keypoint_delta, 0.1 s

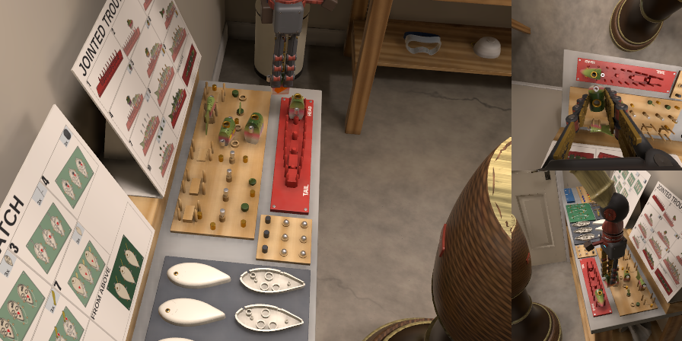R 69 709 885, 0 100 0, 8 0 -100, 32. Base. Camera 852, 2 76 65, 100 -2 0

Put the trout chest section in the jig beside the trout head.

R509490491488501485510500514 B500500500
